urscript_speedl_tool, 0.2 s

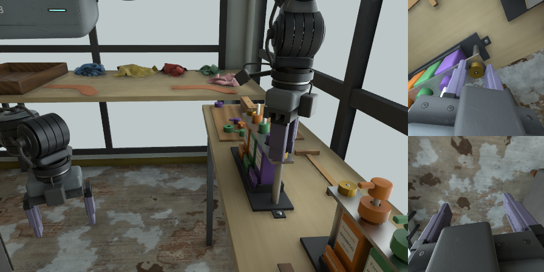R -297 413 471, 0 100 0, -93 0 -37, 94. L 151 233 471, 0 100 0, -60 0 -80, 34. Base. Camera 1163, 0 40 92, 100 -1 0

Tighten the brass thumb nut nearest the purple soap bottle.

speedl(in_tool([0.000, 0.000, 0.000, 0.00, 0.00, 0.00]), a=5) # right
rq_move(0) # right
speedl(in_tool([0.000, 0.000, 0.000, 0.00, 0.00, -2.15]), a=5) # left
rq_move(161) # left
set_base([0.000, 0.000, 0.00])
